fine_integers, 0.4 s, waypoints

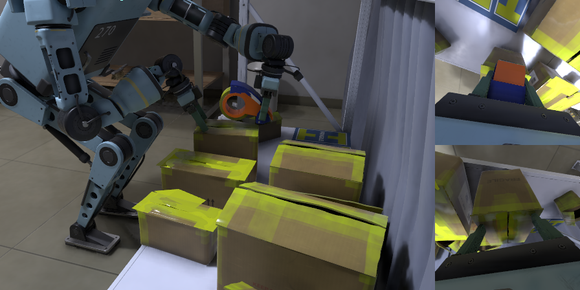R 421 -4 498, 47 17 -86, -33 94 0, 99. L 607 27 534, -16 -4 -99, 17 -98 1, 58. Base. Camera 763 -1060 899, -25 88 -40, 96 27 0
42074,-373,49772,-4424,25812,1194,9881,60703,2697,53397,30964,2679,-2580,5753,0,0,0

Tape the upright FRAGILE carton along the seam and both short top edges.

42100,-402,49253,-4441,25893,1241,9881,60750,2561,50830,30973,2446,-2634,4808,8,-8,0
